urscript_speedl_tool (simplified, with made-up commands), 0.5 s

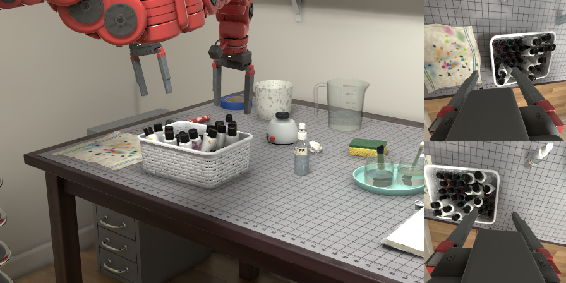R 39 438 1667, -3 99 10, 79 9 -61, 80. L -161 439 1845, 20 98 -8, 77 -21 -60, 80. Camera 641, -1 30 95, 100 2 0

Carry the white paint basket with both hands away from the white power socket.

right: speedl(in_tool([0.001, 0.000, -0.002, 0.00, 0.00, 0.00]), a=5)
right: rq_move(0)
left: speedl(in_tool([0.000, 0.001, -0.002, 0.00, 0.00, 0.00]), a=5)
left: rq_move(0)
